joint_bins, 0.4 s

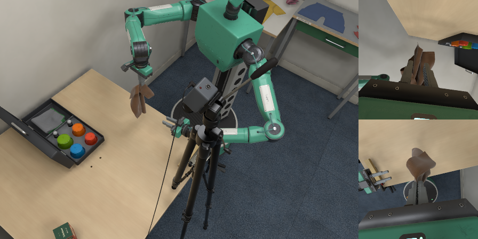R joints 92 13 -76 80 -90 101 54, 628 17 361, 0 6 -100, 23 -97 -6, 2. L joints 52 62 -76 104 -26 30 -94, 573 182 177, 29 -92 -26, 95 30 -1, 25. Torso joints 620. Base. Camera 1139 850 1418, -41 -42 -81, -80 59 11

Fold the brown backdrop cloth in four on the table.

130 128 129 127 130 130 90 3 126 127 131 127 131 129 125 58 128 128 128 128
